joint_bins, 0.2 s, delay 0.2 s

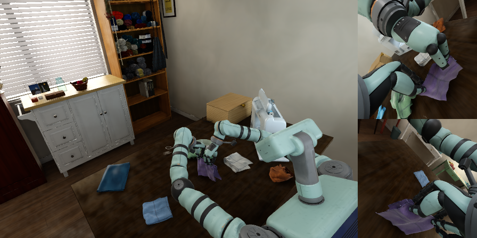R joints 99 39 -48 81 126 -94 -1, 591 15 139, 0 0 -100, -2 100 0, 0, tips 12 28 104, 17 41 105, 3 41 105. L joints 105 36 -52 56 133 -97 -18, 669 20 139, -1 0 -100, -1 100 0, 0, tips 13 -29 105, 18 -40 105, 3 -41 106. Torso joints 77. Base. Camera -24 540 845, 76 -44 -47, -54 -84 -8

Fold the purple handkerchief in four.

128 128 128 128 128 128 128 0 128 128 128 128 128 128 128 128 128 129 128 128 128 128 128 129 0 128 128 128 128 128 128 128 128 128 128 128 128 128
